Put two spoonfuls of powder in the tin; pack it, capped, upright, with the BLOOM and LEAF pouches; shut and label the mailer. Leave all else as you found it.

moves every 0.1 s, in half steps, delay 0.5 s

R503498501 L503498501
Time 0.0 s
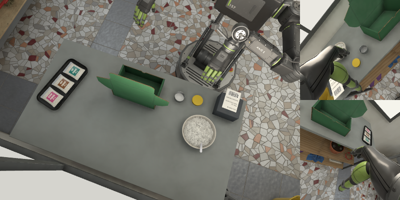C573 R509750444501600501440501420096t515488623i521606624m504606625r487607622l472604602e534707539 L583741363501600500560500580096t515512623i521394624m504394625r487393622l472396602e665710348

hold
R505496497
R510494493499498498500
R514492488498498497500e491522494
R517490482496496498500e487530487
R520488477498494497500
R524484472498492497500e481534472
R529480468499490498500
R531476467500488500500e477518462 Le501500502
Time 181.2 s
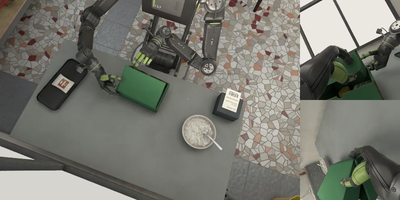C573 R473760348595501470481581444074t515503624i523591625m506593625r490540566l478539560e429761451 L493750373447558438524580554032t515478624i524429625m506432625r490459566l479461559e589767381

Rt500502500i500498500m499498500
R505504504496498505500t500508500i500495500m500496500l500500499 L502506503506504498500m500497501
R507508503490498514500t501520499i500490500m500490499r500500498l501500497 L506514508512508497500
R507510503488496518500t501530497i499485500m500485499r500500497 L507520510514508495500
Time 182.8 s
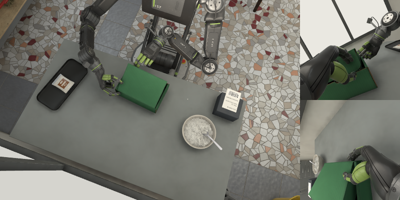C573 R474763349595521478470559425055t517514625i524583626m508586625r490540563l479539558e428761452 L496761379448569449531571564034t515478624i524429625m506428625r490459566l479461559e593770384

Rt501529498i499489499m499488499r500501498l500500498
Rt502543492i499482498m499479497r500500497l501500497
Rt501538491i499482498m499479497
Rt499523494i499484498m499479497r500500497l501501497 Lm500494502
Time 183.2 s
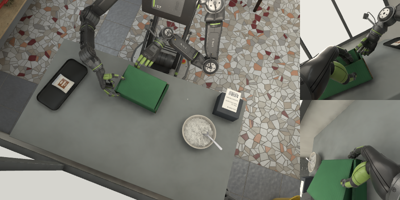C573 R474764350594527481469553421072t515501624i524586626m507590625r491540565l479539560e428761452 L497765380448569450531570564034t515478624i524429625m506428625r490459566l479461559e595772386

Rt497505499r500500497 Lm500492502
Rt495493503i500493499m499487498l500500498
Rt495488504i500497500m500491499r499500497l500500498 Lm500491502
Rt495485504i500500501m500493499l500500498 Lm500490502
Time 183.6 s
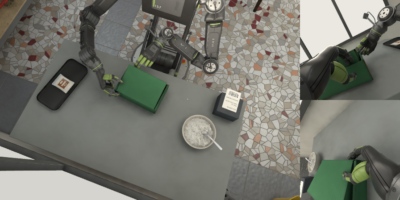C573 R474764350594527480468553421035t519531622i523577625m507585625r491540563l479539557e428761452 L497765380448569450532570564032t515478624i524429625m506432625r490459566l479461559e595772386

Rt496486504i500501501m500494500r500501497l500501498 Lm501490502
Rt496489503i500501500m500494500r500501499
Rt496492502i500501500m500495500 Lm501491502
Rt496488501i500506500m500498499r500500503l501500502 Lm501491502
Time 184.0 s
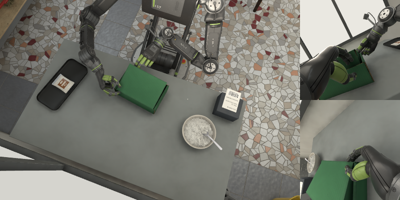C573 R473765350594527480468553421021t520539620i523571625m506581625r491540560l479540554e428761452 L497765380448569450531570564032t515478624i524429625m506432625r490459566l479461559e595772386

Rt496481501i500512500m499504500l500499503
Rt496479501i500515500m499506500r500499507l500499506
Rt496482500m499505500l500499505
Rt496487499m499503500 Lm500496501
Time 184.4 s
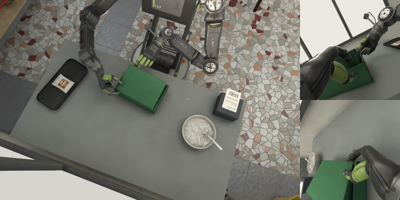C573 R473764350594527480468553422036t519527624i524573625m507582626r490541558l479541552e428761452 L497765380448569450531570564034t515478624i524429625m506429625r490459566l479461559e595772386

Rt496491499r500500502l500500502 L501500497502500499500m500497501
Rt496494499 L501500497m500498501
Rm499500500
Rt499510500i500496500m500496500r500501499l500500499 Lm500498500
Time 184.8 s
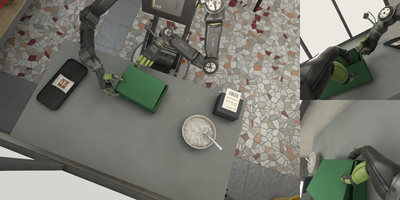C573 R474764350594527480468553421063t518510625i524586626m507589625r490540563l479539557e428761452 L497765380448569450531570564036t515478624i524429625m507425626r490459566l479461559e595772386

Rt500519500i499492500m500491499r500500497l501500497 Lm500498500
Rt500525499i499490500m500488499 Lm500498500
Rt499517499i499494500m499490499r500500497 Lm500498500
Rt498509499i500493500m499489500r500500497l501500498
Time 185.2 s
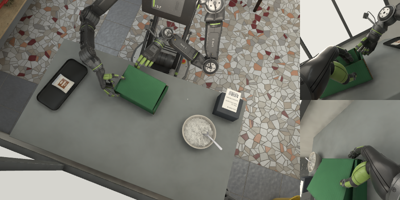C573 R474764350594527481469553421076t515500624i524589625m506592625r490540566l478539560e428761452 L497765380448570450531570564035t515478624i524429625m506426626r490459566l479461559e595772386

Rt497501500i500496500r500500497l501500498
Rt497499500m500491500r500500497l500500498
Rt497497500i500499500m500493500r500500497l500500498 Lm500494502
Rt497496500m500494500r499501498l500501498
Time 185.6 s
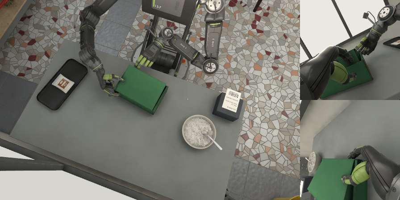C573 R474764350594527481469553421053t518518624i523583626m507590625r490540563l479539557e428761452 L497765380448570450532570565033t515478624i524429625m506430625r490459566l479461559e595772386

R505500504501500502500t497495500i500500499r499501500l500501499
R504502507504508502500t497494500i500502500m499496500l500500501 L500496500m501494502
R504504509505516504500t497493500i500503500r500500502l500499504 L501494502
R505508511499512510500t497488500i500509500m499502500r500501505l500499503 L503492505m501494501
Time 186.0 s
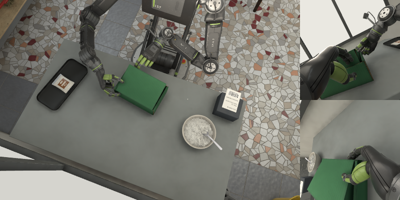C573 R474765350594527481469553422052t518518624i523581626m507589625r491540560l479539555e428761452 L497765380448569450531570564033t515478624i524429625m506431625r490459566l479461559e595772386

R507510510491502516500t497493500i500505500m499499500r500500504 L507488510
R507510507486496519500t495491500i500506500m499502500r500500504l500500502 L509484513
R506508506485496520500t493493500r500500502 L511482517m500497500
R506508506482496520500t493493500m500502500r500500502 L513478520m499500500e488498496
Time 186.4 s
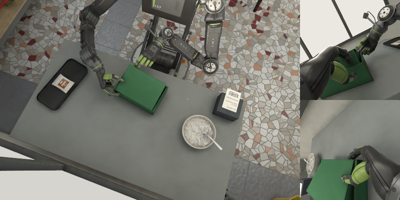C573 R474765350593528477465554424057t518514624i523582625m507589626r490540559l479540554e427761453 L497765380448570450531570564034t515478624i524429625m506429626r490459566l479461559e595772386

R506508506481498518500t494496500l501500502 L513472515498500501500m499503499e487494495
R503508505482498517500 L513462479487496502500m500504499e502482484
R502506503484498516500t494501499 L510454436472490505500e521468474
R502508503486498512500t494502499 L510452411466486506500m500502500e532462469
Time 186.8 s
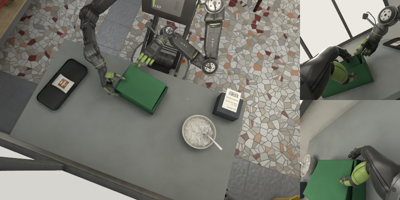C573 R474767351589536473458545421070t518504625i524590626m506590626r490540564l478539557e426761456 L498763382448570450532569565036t515478624i524429625m507424626r490459566l479461559e594772386

R502506503490500509500t494503499 L512452407464486507500e534462472
R502506503t492504499 L516454412464488507500e536466478
R504508502497500502500t491505500 L521454416464488507500t500497501i500503501m500505500e537468483
Rt490506500 L537456427465488509500m500505500e547470490
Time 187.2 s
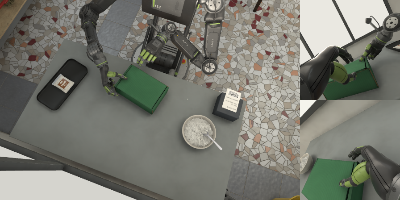C573 R475768352585543470455529415077t517499625i524591626m506591626r490541566l479539559e426762458 L500756380449566445530574560035t515478624i524429625m506427625r490459566l479461559e593771384

R503508501 L556458440468488510500t500496500i500504500m500505500e561472497
Rt489507500 L581464460471490510500m500501499e580474508
Rt488508500 L598468477475494510500t500492498i499505499m500504499r500500499l500500499e597472519
Rt488509500 L608470488478494510500t500497500i500502500m500502500l500501500e604468529
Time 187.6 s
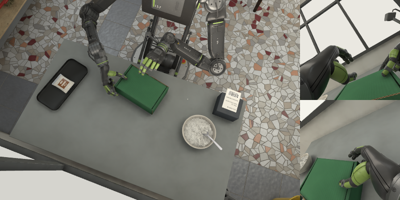C573 R475768352583545467454522414077t518499624i524591626m506591626r490541566l479539560e426763460 L503746360452546425521589541034t515478624i524429625m506428626r490459566l479461559e600762378

Rt487510500 L608472492478494510500t501491498i499504499m500505499r500500498l500500499e599462537
Rt487510499 L608474492478494510500t500502501i500500501m500499501r500500501l500500501e596456542
L607478491478494510500r500500501e589452546
Rt487510499 L606482493478494510500
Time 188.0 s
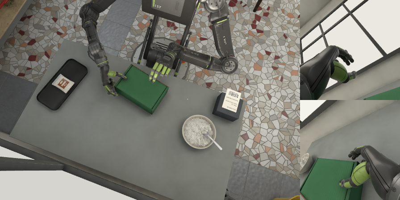C573 R475768352583544467455521414077t518499624i524591626m506591626r490541566l479539560e426763461 L516737348456524413512597521025t515474624i524433625m506434625r490459566l479461559e613756378

Rt487511499 L608490495478494510500m500499500
Rt487511499 L609500497476494511500
L610508498479494512500
Rt487512499 L608518502494492506500i500500499
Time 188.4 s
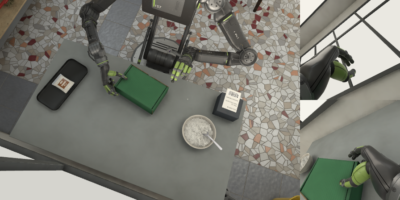C573 R475768352583544467455521413076t517500624i524591626m506591626r490541566l479539560e426763460 L540730346459507409504600506017t516468624i523436625m506436625r490459566l479461559e635748385

L605526506513492498500
Rt486512500 L600534509526492492500
L599542511532492490500
Rt486513499 L593550512532492490500
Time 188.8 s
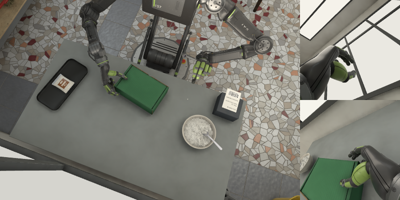C573 R475768352583544467455522413075t516501624i524591626m506591626r490541566l479539560e426763460 L563728345462488408496599489022t515472625i523435626m506435625r490459566l479461560e651737396

L587556514532492490500
L583562516532492490500e507442539
L582564515530492492500e504456534
L582566515529492490500e500460524
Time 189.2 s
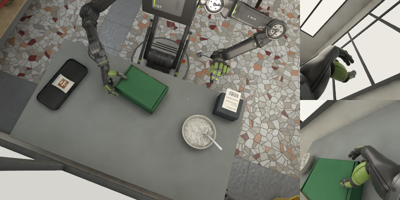C573 R475767352584544467455522413074t516501624i524591626m506591626r490541566l479539560e426763460 L586735347467499406499600499022t515472625i523435625m506435625r490459566l479461560e662722409

L581566516529494490500
Rt486513499 L579566517530494492500
L575562515530492492500
L549540508520494494500
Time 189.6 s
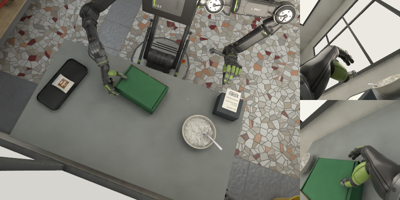C573 R475767352584544467455522413074t515502624i524591626m506591626r490541566l479539560e426763460 L606748350472523407505597523022t515472625i523435625m506435625r490459566l479461560e665706419

Rt486513498 L517516500
hold
hold
hold
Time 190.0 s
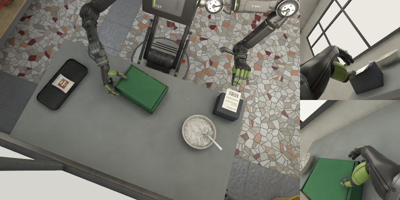C573 R475767352584544467455522413073t515502624i524591626m506591626r490541566l479539560e426763460 L624763354479545413510590544022t515472625i523435625m506435625r490459566l479461560e665698423

hold
hold
L494498494
L491500494
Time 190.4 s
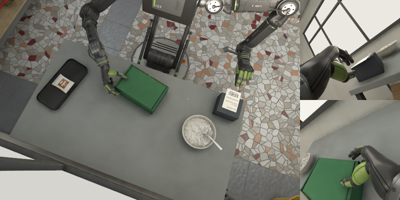C573 R475767352584544467455522413073t515503624i524591626m506591626r490541566l479539560e426763460 L629767355481550415510587549022t515472625i523435625m506435625r490459566l479461560e664697423

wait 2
R496512498t486512499i500501500 L497498495
R492496496t486508499i500504500m500504500 L491500480502500499500
R487476495499500506500t486506500 L484502462t500495500i500504500m500505500
R487464495500498517500 L483502456
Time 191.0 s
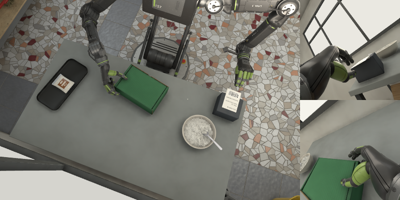C573 R475767352584544467455522413073t515503624i524591626m506591626r490541566l479539560e426763460 L628767355481550415510587549022t515472625i523435625m506435625r490459566l479461560e664697423

R494458499498496530500t495500500 L484502462
R502456506497496536500t508493501 L487500473t500496499i500501500m500502499r500500499l500500499
R507458510499496537500t512497500i500495500m500494500 L489500481t500492498i500503500m500503499r500500497l500500497
R515464512501494538500t512503500i500489500m500488500 Lt500496500i500504500m500505500r500501500l501500500
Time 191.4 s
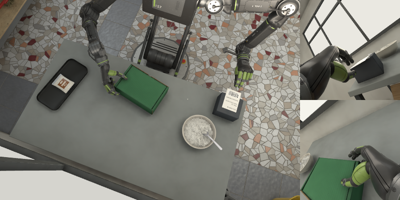C573 R475766352583545467455522414072t512505624i524592626m506592626r490541566l479539560e426763460 L627767353481550415510587549022t515472625i523435625m506435625r490459566l479461560e665698423

R522470512501494538500i500489500 Lr500500501l500500501
R530478516500494536500t503509500i500489500m500488500 L498498501t500499501i500504500m500504500
R537482519500494536500t501510500i500489500m500488500 Lt500497500i500504500m500505500
R541486521501494538500t500510500i500488500m500488500 Lt500496500i500504500m500503500
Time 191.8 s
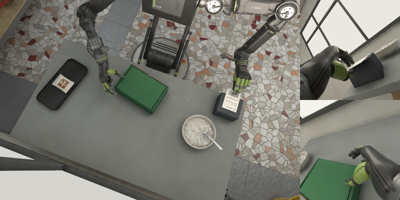C573 R474759352574559469453513413073t503507624i524595626m506595626r490541566l479539560e423757455 L624769345481551416511586549012t515467624i523439625m506440625r490459566l479461560e665701421

R545490520501494538500t500509500i500488500m500487500 Lt500501500i500505500m500500499
R546492522501494538500t500510500i500487500m500487500 Lt500498499i500501500m500502499
R546492522500494536500t500510500i500494500m500494500 Lt501494498i499502499m500504498r500500499l501500499
R548492521500494536500t500511500i500493500m500495500e526468446 Lt501488496i499503498m499506498r500500497l501500497
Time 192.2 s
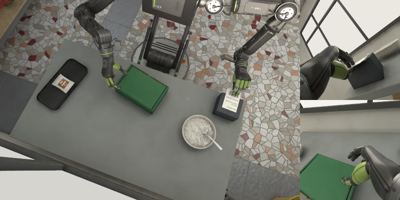C573 R478754355556578472455500411058t515510625i524583626m506583626r490541566l479539560e423751448 L624769344482551416511586549004t515463624i523443625m506444625r490460566l479461560e665702421

R548494521501494538500t500503499i500496499m500497499e531464443 Li499504498
R546494522501492538500t500503500i500497500m500498500e541472443 Lt501492497i499505498m499507497r500500497
R543500521502494535500t500503499i500497499m500497499e542474448 Lr500500497l501500498
R537520519501496531500t501508498i500496499m500496498r500500498l500500498e538488460 Lt501493498l501500498
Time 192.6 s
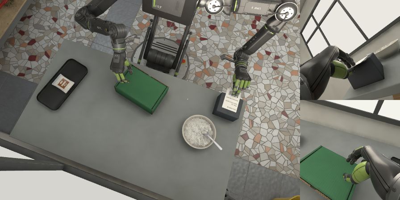C573 R486752359534590474460489409030t515522625i524568626m506567626r490541566l479539560e426746439 L624768344482550416511586549002t515463625i524446626m506445625r490460566l478461560e665702421

R529536514500496522500t500501500i500499500m500499500r500499500l501500500 Lr500500497l500500498
R516530509501498512500t500499501i500502501m500502501r500500501l500500501 Lr500500497l500500498
Ri500503501l500500501
Lr500499497l500499498
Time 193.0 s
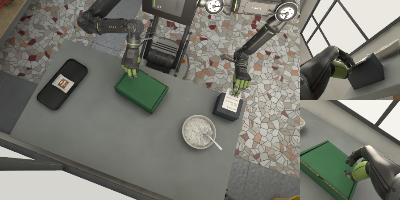C573 R495751364509596475469479407016t515530624i524561625m506561625r490541566l479539560e433740427 L624768344481550415511587549000t515459624i523445625m506445625r490460563l479461557e665702421

hold
hold
Lr499499499l500499498
R496500501
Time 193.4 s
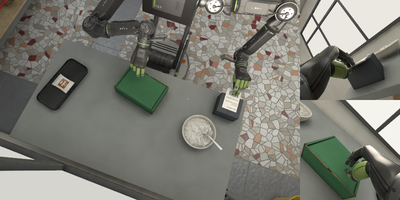C573 R501756367493597475475474407012t515533624i524560625m506560625r490540566l479539559e439740421 L624768344481550415511587549000t515459624i523446625m506445626r491460560l479461554e665702421

R494500499
Lr500499499
R498500501
hold
hold
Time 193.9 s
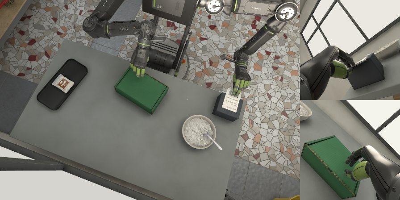C573 R501756367493597475475474407014t515532625i524561626m506562626r490540566l479539560e439740421 L624768344482550415511587549000t515459624i523446625m506445625r490459557l479459552e665702421

R475494505 L503496512
R449490510 L508490523
R437488514500498500500 L510482532
R438486515 L511468538
R441486516e452484547 L508436526
